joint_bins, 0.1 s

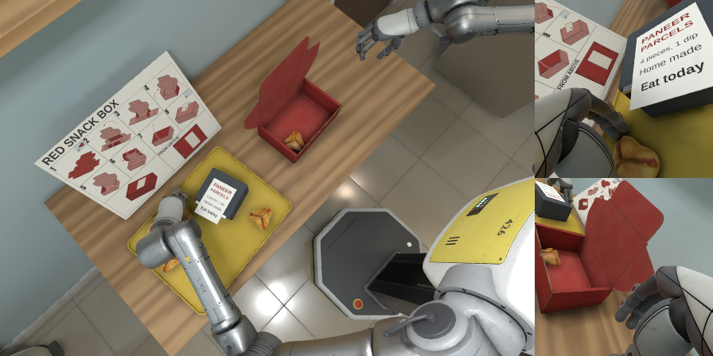R joints 25 74 -30 128 69 -50 9, 565 -283 172, 10 10 -99, 70 70 14, 38, tips 14 24 134, 25 77 135, 6 78 135, -12 79 131. L joints 20 50 -13 92 66 -64 -32, 650 439 22, 8 7 -99, -72 69 0, 78, tips 11 -4 134, 25 -98 135, 7 -98 136, -11 -43 71. Torso joints 777. Base. Camera 375 346 939, 18 -18 -97, -71 -71 0

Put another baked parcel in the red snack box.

128 128 128 128 128 128 128 94 128 128 128 128 128 128 128 128 128 128 128 128 128 128 128 128 128 128 128 191 128 128 128 128 129 128 128 129 128 128 128 128 128 128 128 128
